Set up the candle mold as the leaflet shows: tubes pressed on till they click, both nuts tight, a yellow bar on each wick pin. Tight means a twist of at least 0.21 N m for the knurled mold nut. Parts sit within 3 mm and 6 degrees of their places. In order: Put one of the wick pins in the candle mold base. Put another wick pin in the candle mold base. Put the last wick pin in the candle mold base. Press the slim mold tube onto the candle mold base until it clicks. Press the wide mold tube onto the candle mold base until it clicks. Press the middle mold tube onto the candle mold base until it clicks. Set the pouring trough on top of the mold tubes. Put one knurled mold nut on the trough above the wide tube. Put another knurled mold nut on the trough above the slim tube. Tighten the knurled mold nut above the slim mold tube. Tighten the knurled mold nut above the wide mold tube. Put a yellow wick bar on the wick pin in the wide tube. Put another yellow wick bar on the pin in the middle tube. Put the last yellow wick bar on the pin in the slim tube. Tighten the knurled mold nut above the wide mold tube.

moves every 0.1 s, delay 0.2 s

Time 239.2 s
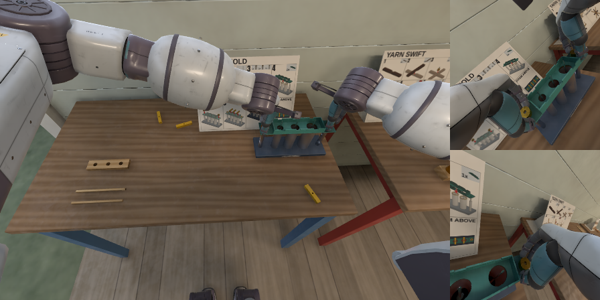C555 R596637372501600500567500575033t516531652i534584654m508585655e659574269 L536637370500600501467501406031t527469653i532418654m508416653e416545335 E497555

Rt506498500i500499500 Li503490502
Rt507498500 Li503490502
Rt507497501 Li503489502
Rt507496501
Li503489502
R499501501500498501500t507495501 L504500501499498500500
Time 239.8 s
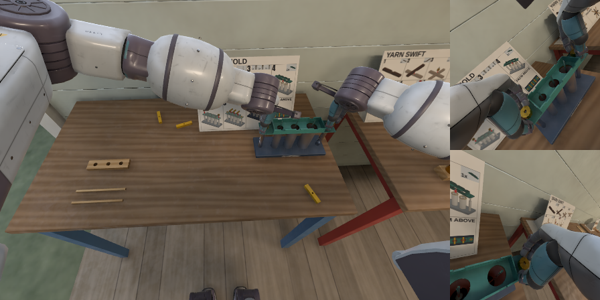C555 R596637372501600500566500575033t519532652i534586654m509586655e659574269 L535637370500600501467501406035t522470653i533416654m509414654e416545335 E497555

R499501501500483501500 L504500501499483500500i504489501e517505504
R499500501500467500500 L504500501500467500500i503489501e531510506
R500500500500460500500t505494501 L504500500500460501500i502494500e539514507
R500500499501459501500t502496501 L503500500500459501500i499505500e541515506
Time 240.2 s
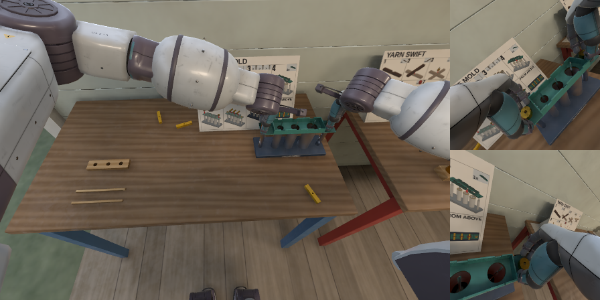C555 R596637372501600499552500585034t524531653i534586654m509586655e661571266 L536637370501600500484500401039t522470653i536407655m509414654e418546335 E497555

R500500499501461502500t497501500 L501501499500461501500i498509499
R500499500500463502500t495503500 L500500500500463502500i497509499
R501499501500474502500 L500500500500473502500e528511501
R501499501501488502500
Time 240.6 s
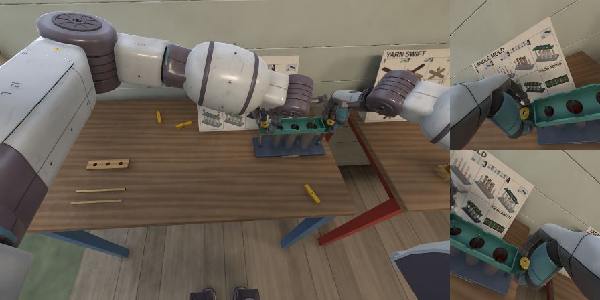C555 R596637372501600499496501600038t525527654i534586654m509586655e666561257 L536637370502600499541499409037t522470653i535411655m509414654e433553338 E497555

L500500500501497501500
hold
L500500500
hold
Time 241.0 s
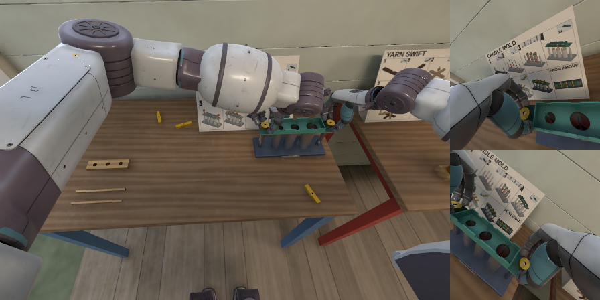C555 R596637372500600500479500598036t522530654i534586654m509586655e667559254 L536637370500600500557500418036t521470653i533414655m509414654e439556338 E497555

Rt499503499i500499500m500497499 Lt500498500i500502500m500501500
R500501500t499506499i500496500m500494499 L500501500t500495500i500505500m500504500
R500501500m500495500 L500501500
Rt500504500i500496500m500496500 Lt500495500i500505500m500504500
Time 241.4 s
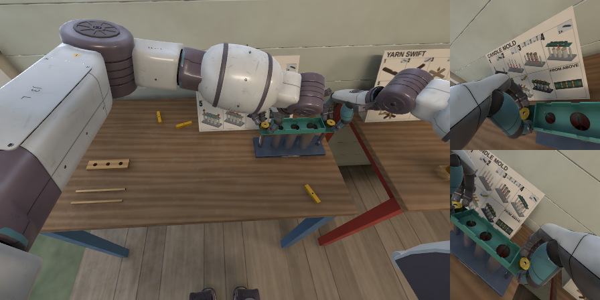C555 R596637372500600500479500598035t522530654i534585654m509585655e667558254 L536637370500600500557500418035t521470653i533414655m509414654e440556338 E497555

Rt500498500i500496500m500496500 Lt500496500i500505500m500504500
Ri500496500m500495500 Lt500501500i500505500m500504500
Ri500496500m500495500 L500501500i500505500m500504501
Rt501500500i500501500m499500500 Li500500499m500504500
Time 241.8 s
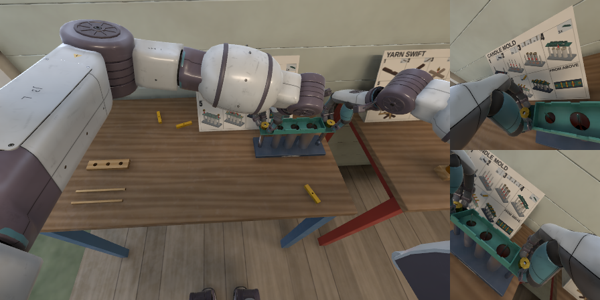C555 R596637372500600500479500598025t521534653i534580654m509579654e667559254 L536637370500600500557500418024t522465654i533421655m509419654e440556338 E497555

R500500499500503500500t501512498i499496499m499496498 L500500499500503500500t501490498i500503499m500502499
R500500499500513500500t502522494i498491497m499491496 L500500499500513500500t502479495i499508498m500505497
R500500500500523500500 L500500500500523500500t502473491i498512496m500509495
R500500500500528499500m500490496 L499500500500527500500t501480494i498511497m500508496e475486499
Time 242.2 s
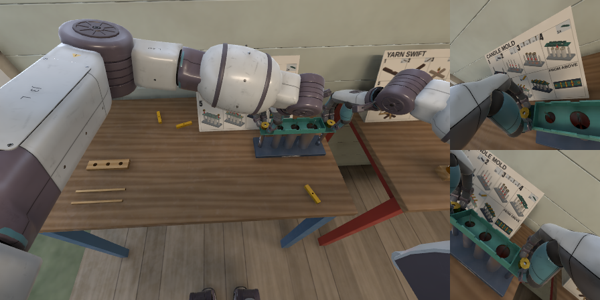C555 R596637372500600500483500599021t521536653i534578654m509577654e667559254 L536637369500600500553500415021t522464653i534422655m509422655e439556338 E497555

R500500501500526499500t505521494i498490497m500488495 L499500501500526500500t499478493i498513496m500509496
R501500501500516499500t507523493i498489496m499486494 L500499501500516500500t497476492i498515495m500509496
Rt510525492m499485493 Lt495473490i498516494m500509496
hold
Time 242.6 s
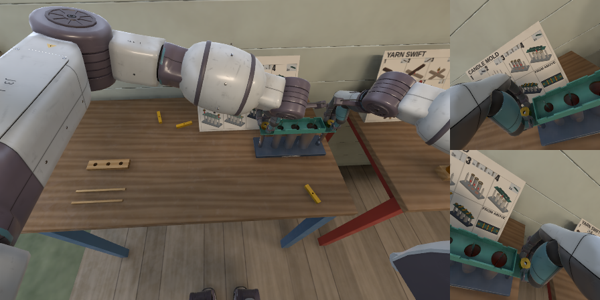C555 R596637372499600500519500598019t515537652i534576654m509578654e666563258 L536637369499600500520500402018t528462653i534422655m509424653e431551338 E497555

Rt512525492 L501499501500501499500t494473490
R501499500 Lt493473490i497515495
hold
R501499500500503500500 L501499501500503500500
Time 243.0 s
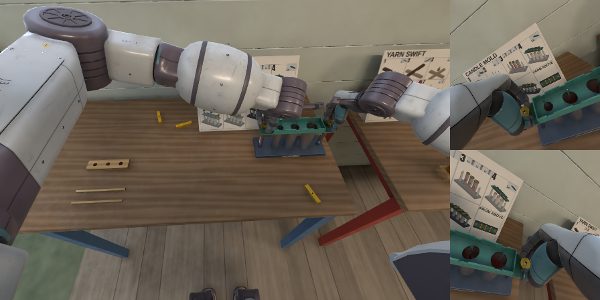C555 R596637372500600500521500598019t516537652i534576653m509577654e665564259 L536637370500600500518500402018t528462653i535423654m508424653e429551338 E497555

R501500500500511500500t513525492 L501499501500511500500
R501500500500519500500 L500499501500520500500t492473490e483490498
R500500501500523500500 L500499501500524500500
R500500501499524499500 L500499501500524500500
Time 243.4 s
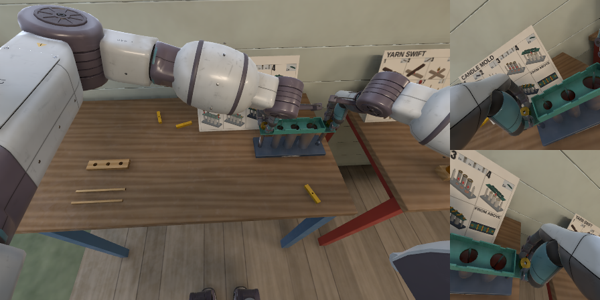C555 R596637372500600500530500595019t516537652i534576654m509577654e664565259 L536637370500600500508500400018t528462653i534423654m508424653e427551337 E497555

R500500500499524499500t515525492i497489496 L500499501500524499500t490474490e479491495
R499500501500522499500 L501499501500522499500
R498500501500514499500i497487496m499489495 L500499500500514499500t488474490
Rt516526491m499492496
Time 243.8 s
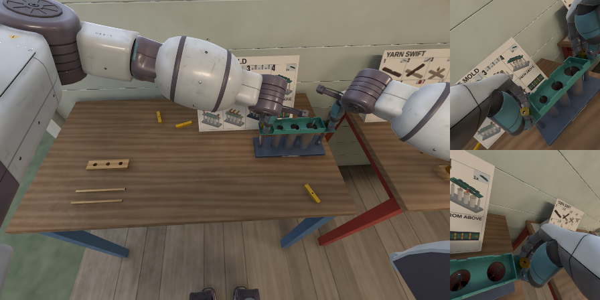C555 R596637372499600500560500580018t516537652i534577654m509574653e661572266 L536637370499600500475500403018t529462653i533423654m508424653e419547336 E497555

L501500500t485473490i499514495
hold
Rt512519495i498490497m500494498 Lt491481494i500510497m500506498
Rt503505499i499497499m500498499 Lt500494498i500503499m500502499
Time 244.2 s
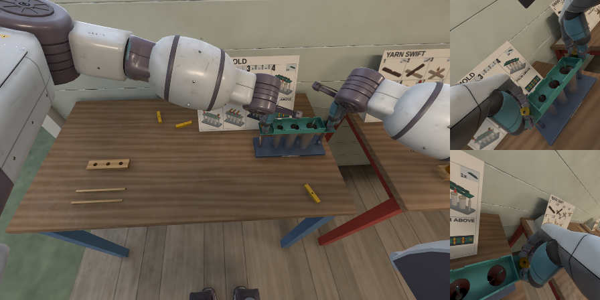C555 R596637372500600500566500575018t516537652i534577654m508574653e659574269 L536637370501600500469501405018t529462653i532422655m509424653e416546336 E497555

Rt496500500i500500499m500499500 Lt507500500i500501500m500500499
Rt497500500i500501500m500500499 Lt506500500i499500500m500499500
Rt498500499i500501500 Lt504500500i499499500
Rt499500499i500501500m500501499 Lm500499500
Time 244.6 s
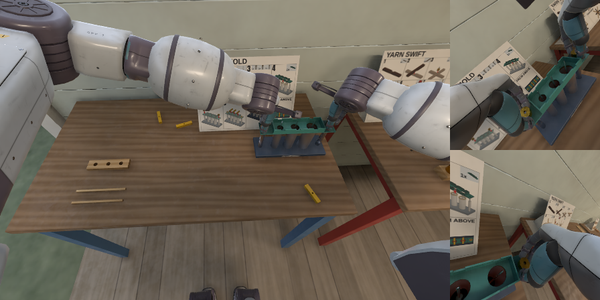C555 R596637372500600500567499574021t517535653i534578654m508575653e659575269 L536637370501600500468501405021t526464653i533421655m509424653e416546335 E497555

Rt499498499i500504500m500503500 Lt501502500i500496500m500497500
Rt502495500i500508500m501509501 Lt498506499i501492499m500492500
Rt504495501i499506501m501511502 Lt495506500i502491500m500491501
R500500500t504497501 Lt494503500i503491500m500495501
Rt505498501m500502500 Li503491501
